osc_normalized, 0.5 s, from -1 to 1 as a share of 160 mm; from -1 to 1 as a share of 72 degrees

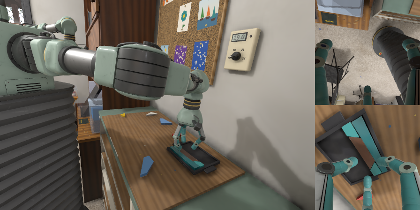R 263 -635 71, 0 0 -100, 3 100 0, 46, tips 0 -31 147, 27 16 146, -26 15 147. L 417 175 296, 0 0 -100, 0 -100 0, 142, tips 0 82 147, 71 -41 147, -71 -41 147. Base. Camera -256 -720 374, 88 37 -29, 41 -91 8

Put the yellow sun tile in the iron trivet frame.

[0.334, 0.712, 0.019, -0.002, 0.002, 0.134, 0.36, 0.000, 0.000, 0.000, 0.000, 0.000, 0.000, 0.000, 0.000, 0.000, 0.000, 0.000, 0.000, 0.000, 0.000, 0.000, -1.00, 0.000, 0.000, 0.000, 0.000, 0.000, 0.000, 0.000, 0.000, 0.000, 0.000, 0.000, 0.000]
